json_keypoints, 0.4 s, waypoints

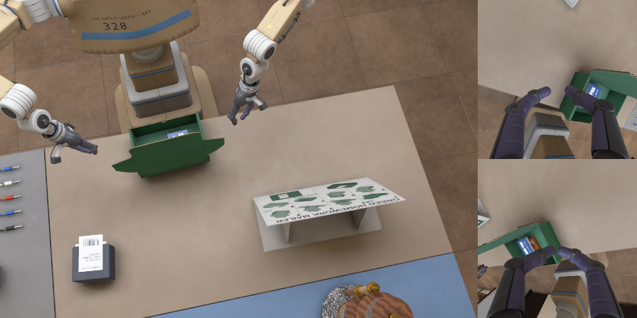R 442 -237 208, 14 36 -92, -47 -80 -38, 2, tips 0 -11 143, 0 7 142. L 438 253 166, 27 -27 -93, 43 -82 36, 22, tips 0 20 145, 0 -18 146. Base. Camera 1034 74 1545, -31 10 -94, 26 96 1
{"right": {"points": [425.6, -280.2, 318.5, 447.6, -228.2, 212.1, 437.2, -245.9, 203.6], "thumb": [0.0, -11.3, 142.6], "index": [0.0, 7.5, 142.1]}, "left": {"points": [406.3, 284.9, 276.8, 447.2, 235.6, 173.2, 429.0, 270.1, 158.1], "thumb": [0.0, 20.3, 145.3], "index": [0.0, -18.1, 145.6]}, "base": [0.0, 0.0, 0.000]}

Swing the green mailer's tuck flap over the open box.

{"right": {"points": [455.0, -294.7, 333.7, 470.8, -216.8, 241.4, 442.8, -242.8, 224.1], "thumb": [0.0, -19.3, 145.5], "index": [0.0, 18.7, 146.5]}, "left": {"points": [430.1, 310.2, 282.4, 460.8, 249.0, 182.2, 439.2, 272.5, 167.4], "thumb": [0.0, 19.2, 146.5], "index": [0.0, -18.6, 146.8]}, "base": [0.0, 0.2, 0.000]}
